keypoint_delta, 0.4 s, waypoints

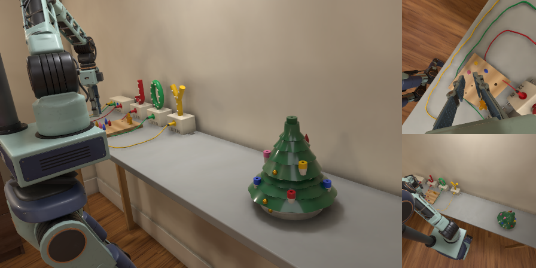R -487 341 1415, 1 100 0, -2 0 100, 26. Base. Camera 438, -3 32 95, 100 8 0

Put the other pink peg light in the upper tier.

R501557501500500501500500501 B500500500
